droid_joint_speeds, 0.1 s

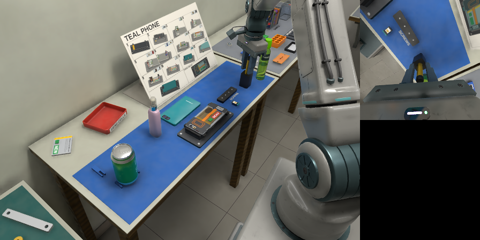R joints 46 40 -10 88 8 53 -116, 404 -453 816, 0 1 -100, 84 -54 0, 29. Torso joints 404. Base. Camera 120 431 1359, 41 -62 -67, -84 -55 0

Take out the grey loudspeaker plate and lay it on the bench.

[-0.01, -0.09, -0.01, -0.03, -0.02, 0.12, 0.02, 0.74, 0.001, 0.000, 0.000, 0.00]
